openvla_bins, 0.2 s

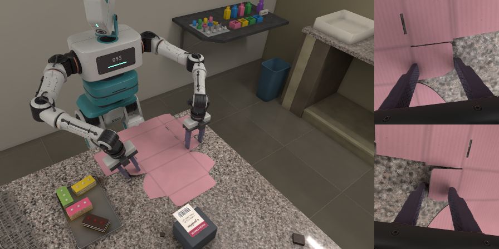R -238 207 1275, 19 59 78, 78 -58 24, 45. L 32 91 1442, -9 75 66, 79 -35 50, 69. Base. Camera 1044, 6 -74 -67

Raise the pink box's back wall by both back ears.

133 117 123 129 128 128 80 128 128 128 128 128 128 139 128 128 128
